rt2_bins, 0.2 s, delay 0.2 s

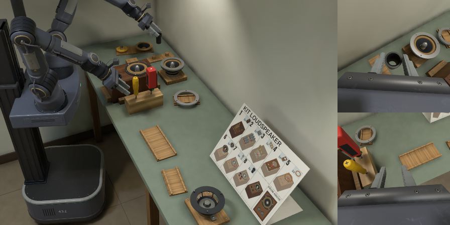R 439 -228 1019, 68 1 -73, 1 -100 0, 36. L 621 348 1003, 72 -23 -66, -31 -95 0, 41. Base. Camera 502 -1731 2109, 7 77 -63, 100 -9 0

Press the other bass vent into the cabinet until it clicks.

0 128 128 128 128 128 128 171 102 100 133 127 128 113 183 128 128 128
